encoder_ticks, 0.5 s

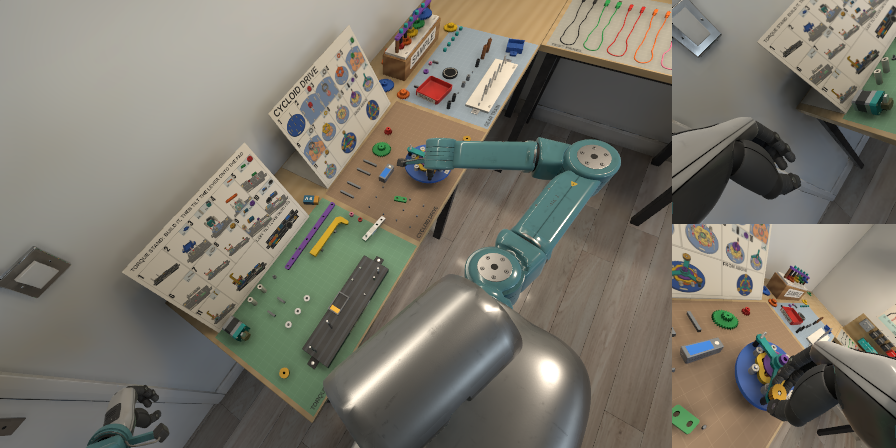R joints 91 108 -80 130 55 -91 98, 348 -552 94, 0 0 -100, 27 -96 0, 17, tips 15 30 124, 25 62 125, 6 62 126. L joints 125 66 -108 104 86 -56 23, 571 318 143, -1 0 -100, -95 30 1, 16, tips 15 -31 125, 24 -63 126, 7 -63 126. Torso joints 208. Base. Camera 156 47 916, 36 -33 -87, -83 -55 -13
3083,3272,1138,3527,2679,1007,3159,17,15,30,124,25,62,125,6,62,126,3470,2804,820,3234,3021,1409,2311,16,15,-31,125,24,-63,126,7,-63,126,208,0,0,2048

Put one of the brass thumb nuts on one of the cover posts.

3093,3361,1114,3534,2697,1218,2889,26,14,24,124,25,68,126,7,68,126,3469,2803,819,3233,3021,1410,2311,16,15,-31,125,24,-63,126,7,-63,126,208,0,0,2048
